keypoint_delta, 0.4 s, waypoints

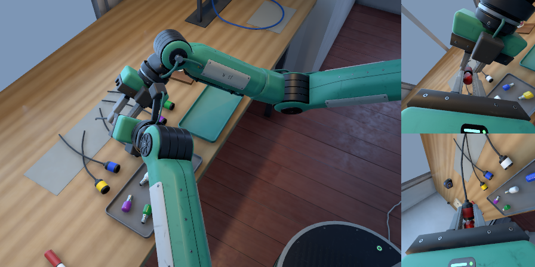R -194 574 477, -64 66 -40, 70 71 5, 25. L -174 554 451, -55 51 66, 77 61 18, 21. Camera 1578, 0 80 61, 100 0 0

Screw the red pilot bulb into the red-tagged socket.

R501498502507509501491493500 L500501499475506475521495521
